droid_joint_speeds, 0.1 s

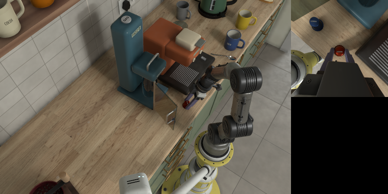R joints 43 -19 31 131 32 39 -109, 212 -88 20, 26 22 -94, 65 -76 0, 35. Camera -77 564 1109, 36 -42 -83, -78 -63 -1

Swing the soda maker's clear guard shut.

[0.00, 0.00, 0.00, 0.00, 0.00, 0.00, 0.00, 0.41]
